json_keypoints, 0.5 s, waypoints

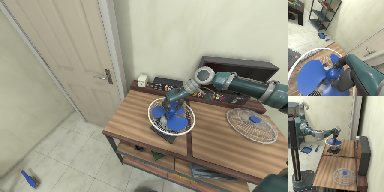R 451 -212 190, 0 -1 -100, 17 99 -1, 26, tips 14 25 124, 24 67 125, 6 66 125, -10 41 58, -21 40 53. Base. Camera 135 -18 594, 74 -10 -67, -14 -99 0
{"arm": {"points": [451.2, -211.7, 310.1, 446.8, -235.2, 190.2, 454.7, -189.6, 189.9], "thumb": [14.4, 25.0, 124.1], "index": [23.8, 66.7, 125.2], "middle": [6.4, 65.9, 124.9], "ring": [-9.7, 41.2, 57.7], "little": [-21.3, 40.1, 52.5]}, "base": [0.0, 0.0, 0.000]}

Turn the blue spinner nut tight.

{"arm": {"points": [452.1, -211.7, 309.7, 438.3, -219.7, 189.7, 465.4, -203.1, 189.6], "thumb": [18.0, 49.8, 116.2], "index": [22.0, 54.9, 121.9], "middle": [6.0, 55.6, 121.1], "ring": [-10.7, 42.8, 55.6], "little": [-21.6, 41.9, 50.8]}, "base": [0.0, 0.1, 0.000]}
